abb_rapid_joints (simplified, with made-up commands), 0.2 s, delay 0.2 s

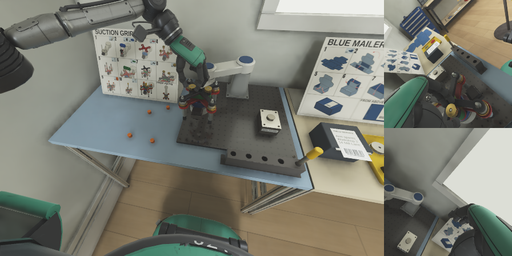R joints 117 45 -53 94 77 -114 42, 478 -212 498, 0 -1 -100, 100 0 0, 96, tips 15 -12 123, 21 106 124, 4 106 125, -13 107 122, -28 104 102. L joints 106 40 -96 80 129 -73 -65, 530 101 192, 0 1 -100, 17 99 1, 26, tips 18 -26 124, 25 -67 126, 6 -68 125, -10 -42 56, -22 -42 51. Torso joints 231. Base. Head 11 45. Camera 139 16 481, 59 14 -80, 19 -98 -3
T_ROB_R: MoveAbsJ [116.7,44.7,-52.9,94.1,77.4,-114.3,42.2], v10, fine, tool0;
T_ROB_R: g_MoveTo 96.0;
T_ROB_R: Set_thumb [14.9,-12.0,123.1];
T_ROB_R: Set_index [21.1,105.6,124.2];
T_ROB_R: Set_middle [3.9,106.3,125.3];
T_ROB_R: Set_ring [-12.5,106.7,121.6];
T_ROB_R: Set_little [-28.1,104.4,102.2];
T_ROB_L: MoveAbsJ [106.0,40.0,-96.4,80.0,128.9,-72.6,-65.0], v10, fine, tool0;
T_ROB_L: g_MoveTo 26.2;
T_ROB_L: Set_thumb [18.1,-26.4,124.3];
T_ROB_L: Set_index [24.8,-67.1,125.6];
T_ROB_L: Set_middle [6.4,-68.0,125.3];
T_ROB_L: Set_ring [-10.2,-41.9,56.0];
T_ROB_L: Set_little [-22.0,-41.8,50.5];
Set_torso [230.6];
Set_base [0.0,0.0,0.0];
Set_head [11.1,44.9];

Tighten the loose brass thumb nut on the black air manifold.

T_ROB_R: MoveAbsJ [116.8,44.6,-52.9,94.0,77.4,-114.4,42.2], v10, fine, tool0;
T_ROB_L: MoveAbsJ [121.6,49.4,-113.3,103.9,105.6,-44.9,-3.7], v500, fine, tool0;
T_ROB_L: g_MoveTo 27.6;
T_ROB_L: Set_thumb [16.1,-25.4,124.3];
T_ROB_L: Set_index [23.8,-67.9,125.6];
T_ROB_L: Set_middle [6.4,-68.4,125.3];
T_ROB_L: Set_ring [-10.2,-40.8,62.2];
T_ROB_L: Set_little [-21.0,-39.5,54.6];
